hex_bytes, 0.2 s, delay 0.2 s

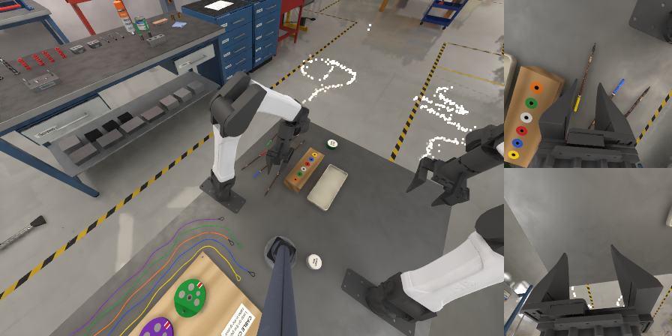R 560 517 220, -5 100 0, -80 -4 60, 75. L 86 571 343, -11 93 -36, -90 6 43, 36. Camera 632, 0 84 54, 100 0 0

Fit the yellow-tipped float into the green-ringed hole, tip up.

8008008008008008000007F97F583E81A7FA7F9851
